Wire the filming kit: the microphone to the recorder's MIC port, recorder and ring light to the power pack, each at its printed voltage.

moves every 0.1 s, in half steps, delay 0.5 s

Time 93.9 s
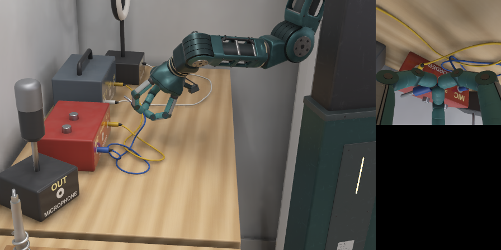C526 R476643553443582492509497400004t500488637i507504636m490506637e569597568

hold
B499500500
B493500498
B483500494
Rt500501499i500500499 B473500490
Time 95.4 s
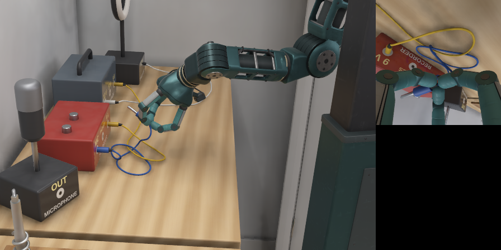C526 R482642532442581491516501401004t500489637i507504636m490506637e579598545

B435501480
Ri500500501 B440501481
B446501482
R501500501 B454501485
B463501488
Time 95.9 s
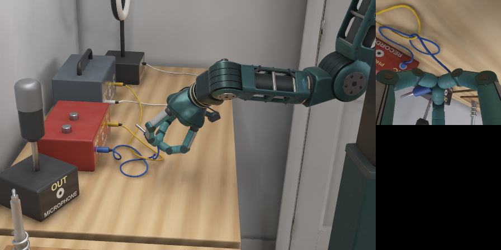C526 R489642503442581497507501400004t500489637i507504636m490506637e588598505

B472500491
B482500495
B492500498
hold
hold
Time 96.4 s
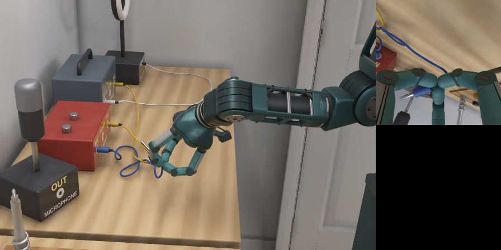C526 R492642485442581501501502400004t500489637i507504637m490506638e590598483

hold
hold
hold
hold
R501500501
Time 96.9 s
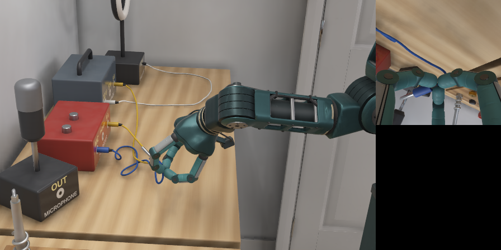C526 R493642481442581501500501400004t500489637i507504637m490506638e591598475

R501500504 B500500501
B500500502
B500500503
R501500501 B500500504
R500500503500502500500 B500500504
